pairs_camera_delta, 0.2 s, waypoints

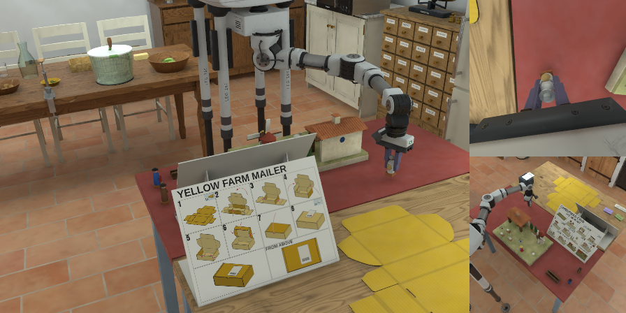R 537 32 1605, 5 89 46, -67 -31 68, 22. Base. Camera 847, -5 -89 -46

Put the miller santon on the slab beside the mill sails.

position x=-1 y=-18 z=-9 rotation rx=-0.1 ry=+0.1 rz=+0.1 grip=-22 | base forward=+0 left=+0 turn_left=+0.0
